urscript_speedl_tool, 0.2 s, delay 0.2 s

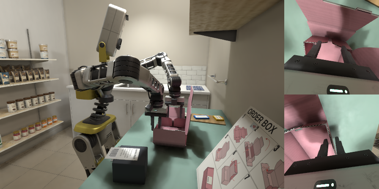R 71 345 794, -1 100 0, -96 -1 27, 24. L 195 326 940, 1 100 0, 96 -1 -27, 65. Base. Camera 405, 0 20 98, 100 0 0

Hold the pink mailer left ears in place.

speedl(in_tool([0.091, -0.024, -0.205, 0.33, 0.01, -0.47]), a=5) # right
rq_move(136) # right
speedl(in_tool([0.000, 0.000, 0.000, 0.00, 0.00, 0.00]), a=5) # left
rq_move(103) # left
set_base([0.000, 0.000, 0.00])
